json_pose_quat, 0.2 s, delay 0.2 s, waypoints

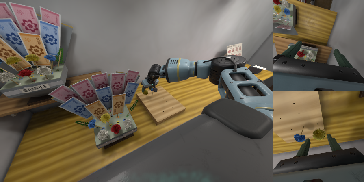R 554 -351 177, 34 0 -94, -1 100 -1, 59. L 500 359 571, 0 1 -100, 1 100 1, 110. Base. Head -26 41. Camera 88 -36 649, 68 -33 -66, -43 -90 0
{"right": {"position": [0.554, -0.351, 0.177], "rotation": [0.173, -0.007, 0.985, -0.001], "gripper": 0.059}, "left": {"position": [0.500, 0.359, 0.571], "rotation": [0.001, -0.004, -1.000, -0.003], "gripper": 0.110}, "base": [0.000, 0.000, 0.000], "head": [-0.449, 0.720]}

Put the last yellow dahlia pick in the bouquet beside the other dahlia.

{"right": {"position": [0.563, -0.351, 0.151], "gripper": 0.070}, "left": {"position": [0.500, 0.358, 0.571], "rotation": [0.000, 0.000, -1.000, 0.000]}, "base": [0.000, -0.001, -0.001], "head": [-0.448, 0.720]}
